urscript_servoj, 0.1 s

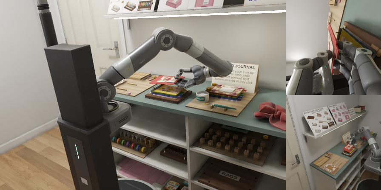R joints 40 53 3 76 -16 146 -28, 537 -150 932, -16 95 -28, 14 -26 -96, 0, tips 0 -13 175, 30 10 178, 0 9 178, -30 9 177. Torso joints 632. Base. Camera -722 -909 1435, 71 60 -37, 61 -79 -11
servoj([0.6984, 0.9189, 0.0455, 1.3227, -0.2719, 2.5504, -0.4928])
rq_move(255)
set_thumb([0.000, -0.013, 0.175])
set_index([0.030, 0.010, 0.178])
set_middle([0.000, 0.009, 0.178])
set_ring([-0.030, 0.009, 0.177])
set_torso([0.632])
set_base([0.000, 0.000, 0.0000])

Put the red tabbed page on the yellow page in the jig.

servoj([0.7346, 0.9622, 0.0748, 1.2783, -0.3819, 2.6192, -0.4751])
set_thumb([0.000, 0.017, 0.157])
set_index([0.030, -0.007, 0.170])
set_middle([0.000, -0.008, 0.169])
set_ring([-0.030, -0.007, 0.170])
set_base([0.000, 0.000, -0.0002])
